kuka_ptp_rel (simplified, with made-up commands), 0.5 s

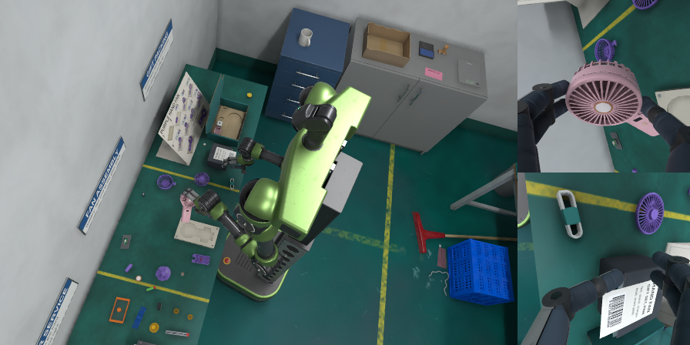R joints -3 -24 109 -3 -95 -23, 341 -184 886, 43 24 -87, 79 37 49, 32, tips 0 11 133, 12 61 147, -12 61 147. L joints -15 -25 128 0 -95 0, 407 134 1023, 72 -19 -67, -65 18 -74, 74, tips 0 47 145, 12 -44 147, -12 -45 147. Torso joints 798. Base. Camera 32 657 2666, 9 -44 -89, -88 -46 14

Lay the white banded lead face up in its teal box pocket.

R: PTP_REL {A1 -12.37, A2 -0.02, A3 -5.66, A4 0.47, A5 -0.10, A6 10.23}
R: GRIP(32.5)
L: GRIP(59.7)
